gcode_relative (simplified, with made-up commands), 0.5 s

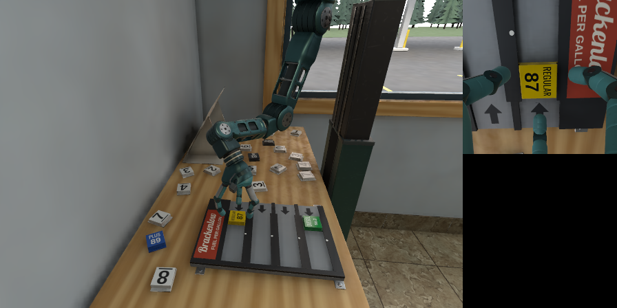R 296 364 54, 1 13 -99, 85 -51 -7, 77, tips 0 -47 153, 40 23 153, -40 23 153. Base. Camera 227 975 573, 12 -88 -47, -99 -13 -1

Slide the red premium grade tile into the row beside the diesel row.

G91 G1 X12.4 Y-126.1 Z16.8 A4.1 B-1.7 C-15.2 S97.7
M100 (thumb) 0.0 -4.7 0.0
M100 (index) 3.6 2.4 -1.0
M100 (middle) -3.9 1.5 -0.7
